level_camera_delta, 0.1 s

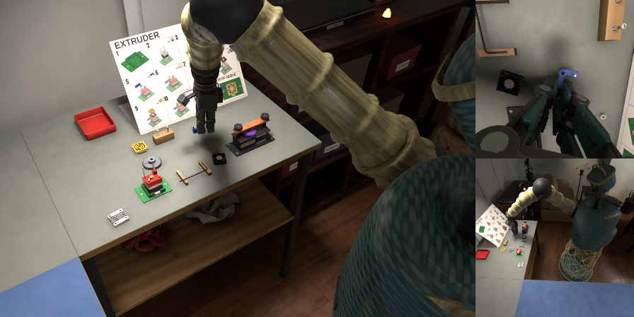R -78 818 1012, -3 100 3, -25 -3 97, 7. Base. Camera 895, 2 68 73, 100 -2 0

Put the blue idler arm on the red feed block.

R487489487506475506494 B500500500
